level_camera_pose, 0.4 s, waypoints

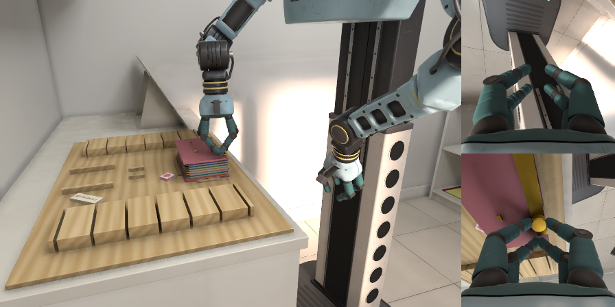R -34 263 760, 3 100 -8, 100 -2 6, 16, tips 19 -15 129, 19 17 131, -19 5 130, -19 -3 130. L 275 380 758, 11 88 45, -62 -29 72, 19, tips 19 18 131, 19 -18 131, -19 -18 131, -19 18 131. Base. Camera 1140, -1 34 94, 100 2 0
R491566440503600492600498506016t500500500i500500500m500500500r500500500 L569595439511588545438471572019t500500500i500500500m500500500r500500500 B500500500

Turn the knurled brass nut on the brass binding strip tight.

R490565440501600492599498483001t500533478i500450455m500456453r500544452 L569595439511588545438471572020r500500499
